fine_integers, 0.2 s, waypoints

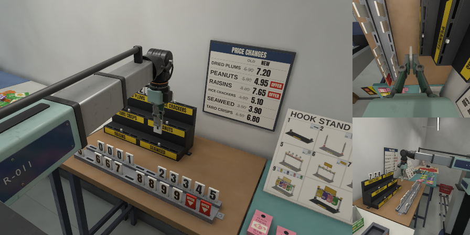R 131 -723 178, 0 0 -100, -1 -100 0, 5. Base. Camera -296 -53 612, 41 -78 -46, -87 -49 5
13079,-72348,17778,-31397,134,9,474,0,0,0

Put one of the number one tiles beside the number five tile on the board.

12296,-78300,21856,-31416,0,1,0,-100,-1,0
